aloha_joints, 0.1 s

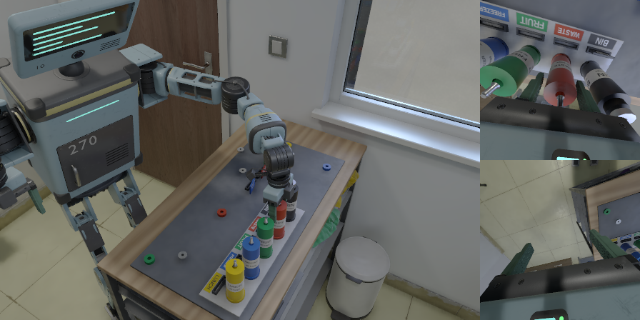R joints 125 68 -80 117 -72 108 -137, 375 -333 358, 9 1 -100, -17 99 0, 110. L joints 103 31 -98 57 92 -79 42, 629 293 127, 7 1 -100, -26 96 -1, 61. Torso joints 489. Base. Camera 1141 -373 1025, -55 54 -64, 70 72 0
[1.805, 0.540, -1.712, 0.999, 1.598, -1.383, 0.729, 0.55, 2.184, 1.179, -1.396, 2.047, -1.265, 1.885, -2.385, 1.00, 0.489, 0.000, 0.000, 0.000]

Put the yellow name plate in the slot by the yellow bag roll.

[1.806, 0.540, -1.711, 0.999, 1.599, -1.386, 0.729, 0.55, 2.184, 1.179, -1.396, 2.047, -1.265, 1.886, -2.385, 1.00, 0.489, 0.000, 0.000, 0.000]
